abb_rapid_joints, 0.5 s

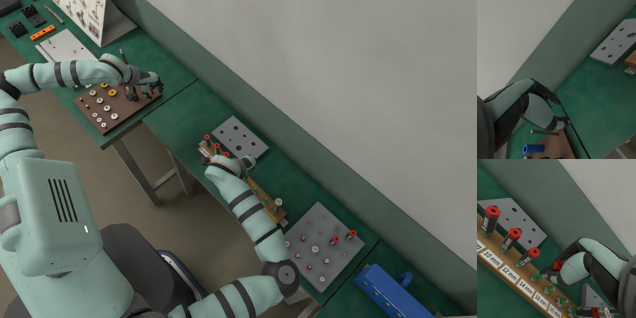R joints 83 38 -63 104 78 -109 114, 552 -29 905, 1 1 -100, 100 0 1, 5, tips 13 27 104, 13 52 105, 6 38 53. L joints 51 96 -37 114 92 -67 59, 520 378 952, 0 0 -100, -100 1 0, 17, tips 13 -19 104, 13 -60 106, 5 -37 62. Torso joints 188. Base. Camera 245 -327 1836, 31 33 -89, 72 -69 0
T_ROB_R: MoveAbsJ [82.5,37.7,-62.7,103.8,78.2,-108.7,113.6], vmax, fine, tool0;
T_ROB_R: g_MoveTo 5.1;
T_ROB_R: Set_thumb [12.7,27.3,104.1];
T_ROB_R: Set_index [13.1,52.0,104.9];
T_ROB_R: Set_middle [5.6,38.0,52.7];
T_ROB_L: MoveAbsJ [50.8,96.1,-37.5,113.7,92.3,-66.7,59.4], vmax, fine, tool0;
T_ROB_L: g_MoveTo 17.1;
T_ROB_L: Set_thumb [12.8,-18.8,104.4];
T_ROB_L: Set_index [13.3,-60.2,105.6];
T_ROB_L: Set_middle [5.3,-36.7,62.1];
Set_torso [187.8];
Set_base [0.0,0.0,0.0];

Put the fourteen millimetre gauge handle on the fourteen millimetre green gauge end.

T_ROB_R: MoveAbsJ [82.5,38.0,-62.5,103.9,78.2,-108.6,113.4], vmax, fine, tool0;
T_ROB_R: g_MoveTo 0.0;
T_ROB_R: Set_thumb [13.7,38.1,100.8];
T_ROB_R: Set_index [15.0,41.8,101.8];
T_ROB_L: g_MoveTo 17.3;
T_ROB_L: Set_thumb [12.9,-18.6,104.4];
T_ROB_L: Set_index [13.2,-59.7,105.6];
T_ROB_L: Set_middle [5.3,-36.8,62.3];
Set_base [-0.1,0.2,0.0];
